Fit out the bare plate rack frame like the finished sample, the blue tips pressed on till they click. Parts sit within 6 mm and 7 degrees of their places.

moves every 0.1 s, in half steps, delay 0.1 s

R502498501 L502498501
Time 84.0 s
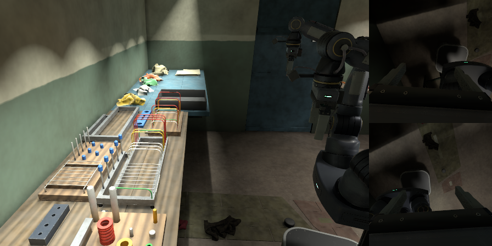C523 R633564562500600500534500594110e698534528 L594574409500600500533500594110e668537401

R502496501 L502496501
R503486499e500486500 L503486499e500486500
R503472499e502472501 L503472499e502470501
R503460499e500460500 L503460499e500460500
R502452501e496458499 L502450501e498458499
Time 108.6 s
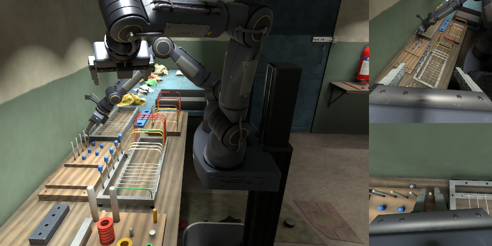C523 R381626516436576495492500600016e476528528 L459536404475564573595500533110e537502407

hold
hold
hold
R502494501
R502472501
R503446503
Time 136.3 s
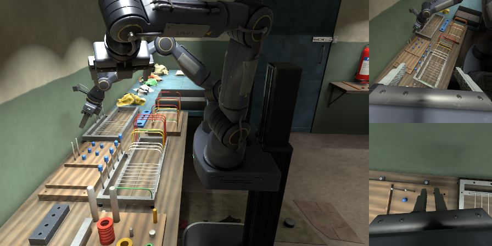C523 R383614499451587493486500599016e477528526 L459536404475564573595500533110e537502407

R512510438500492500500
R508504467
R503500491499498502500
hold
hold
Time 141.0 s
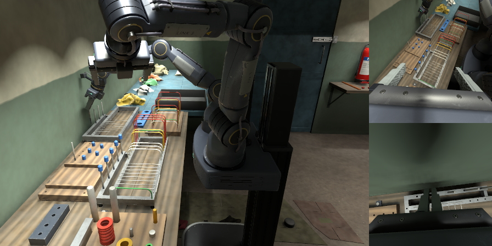C523 R370612558450587504510501600004e474534554 L458536405475564573595500533110e537502407

hold
hold
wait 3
R503498499
hold
hold
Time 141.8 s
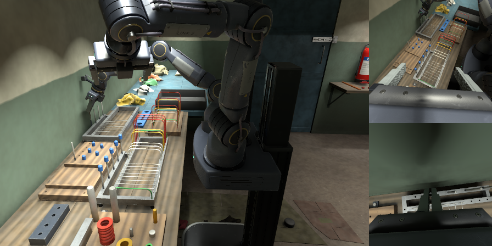C523 R370615558450587505510500600004e473536554 L459536405475564573595500533110e537502407

hold
R502502501
R502506501
R502510501501502503500
R502510501
R503508499500500500500
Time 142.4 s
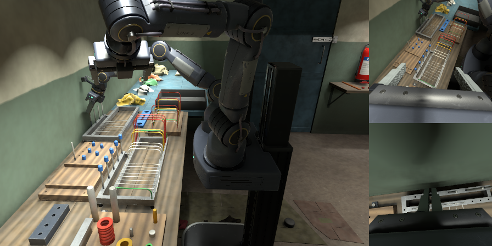C523 R370616558450586505510500599004e472536553 L459536405475564573595500533110e537502407

R504510501
R502510501
R502512501
R502510501
R502510501
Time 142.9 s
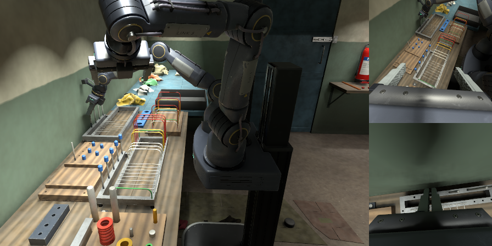C523 R370620558450586505510500599004e471538553 L459536405475564573595500533110e537502407

R502510501
R502510501
R502508501
hold
hold
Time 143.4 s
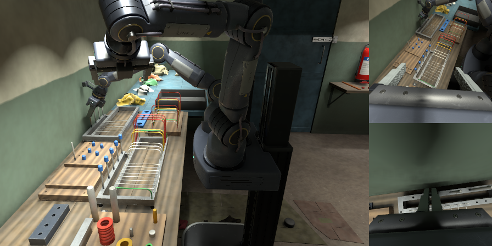C523 R370623558450586505510500599004e471539553 L459536405475564573595500533110e537502407

hold
R503498499500500500512
hold
hold
hold
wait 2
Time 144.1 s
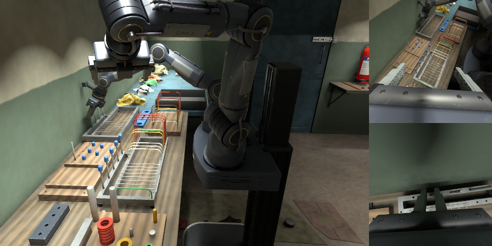C523 R370623558450586505510500599016e471539553 L459536405475564573595500533110e537502407

R503486503
R503466503
R503440497
R503420491500498500500
R507422470500496500500
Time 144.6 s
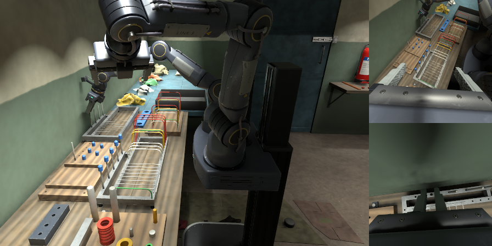C523 R370611557450586505510500600016e474534553 L459536405475564573595500532110e537502407

R513444443500494500500
R516470416500490500500
R518496404500488500500
R520512401500488500500
R520518401500488500500
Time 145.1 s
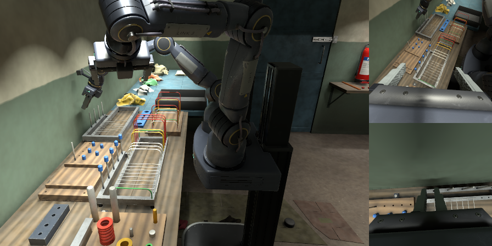C523 R374605535450586501501500600016e477527544 L459536405475564573595500533110e537502407

R520520401500488500500
R520520401500488500500
R519520403500488500500
R519520403498488499500
R519518403498488499500
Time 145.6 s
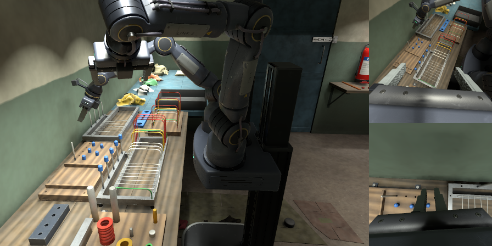C523 R379611508450587495490500599016e477527532 L459536404475564573595500533110e537502407

R520520401500488500500
R520518405500488500500
R520518407500488500500
R516514423499490502500e495516468
R513510443499492502500e496514477
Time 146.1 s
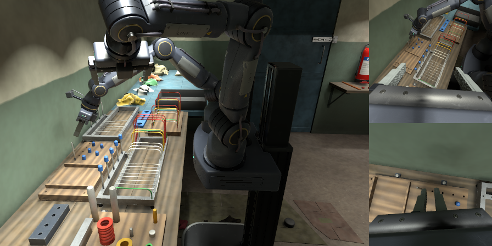C523 R383616484451587490480500598016e476530521 L459536404475564573595500533110e537502407

R509506465
R506502485
hold
hold
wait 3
R502498505
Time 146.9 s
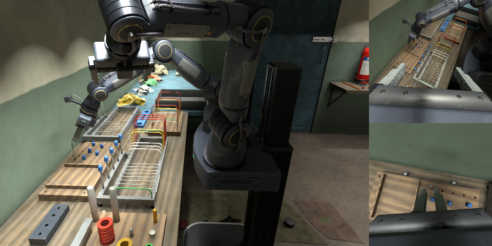C523 R384617478451586489477500597016e476532517 L459536404475564573595500533110e537502407

hold
R501498503
hold
hold
R494514500
R484532498
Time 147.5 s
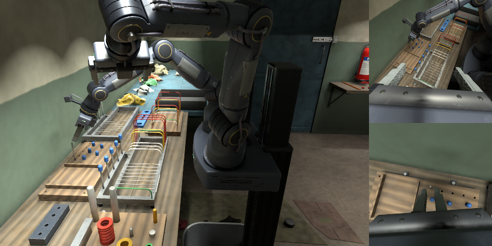C523 R384617478451586489477500597016e475533517 L459536404475564573595500533110e537502407

R477540498
R479534499
R490520498500498500500
R498508499
R499500502
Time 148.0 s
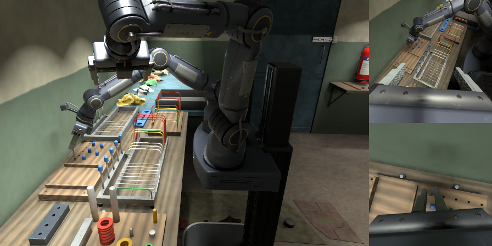C523 R379626477451587489477500597016e471540516 L458536404475564573595500533110e537502407

hold
hold
R503498503500500500484
hold
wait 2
R502498501
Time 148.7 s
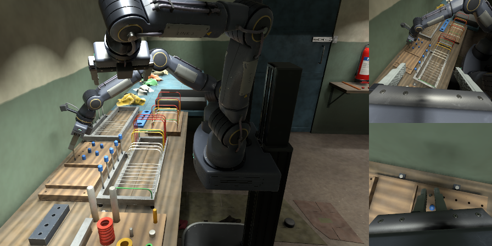C523 R379626477451587489477500597007e471540516 L459536404475564573595500533110e537502407

hold
R502494501
R504472501
R502446505
R501422522500502500500
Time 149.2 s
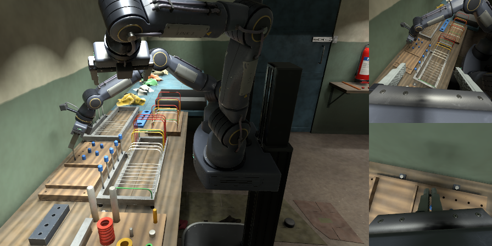C523 R379622477451587489477500597004e472538517 L458536404475564573595500533110e537502407

R497412542500506500500
R491428571498510499500
R487460598498512499500
R485482614500512500500
R486494612500512500500
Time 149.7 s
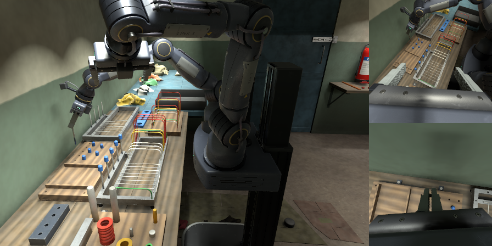C523 R377606491451587491483500599004e475531525 L459536404475564573595500532110e537502407

R487498610500514500500
R486498612502514501500
R487498617502514501500
R486500612500514500500
R487514610500512500500
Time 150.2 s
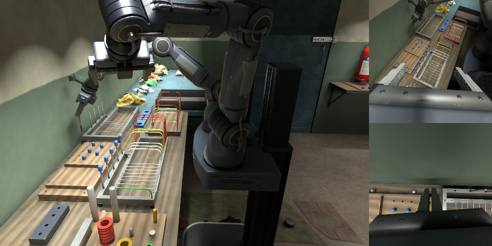C523 R372606522450587498495500600004e475530539 L459536404475564573595500533110e537502407

R488530596500512500500
R493542566
R496542533499504502500
R500526511
hold
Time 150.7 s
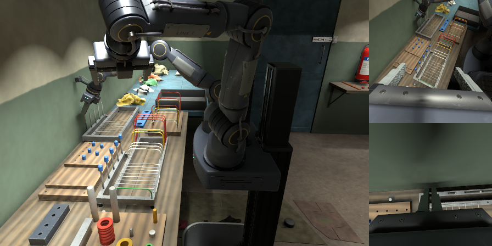C523 R369615543450587502504500600004e472535547 L459536405475564573595500533110e537502407

hold
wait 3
R503498499
hold
hold
hold
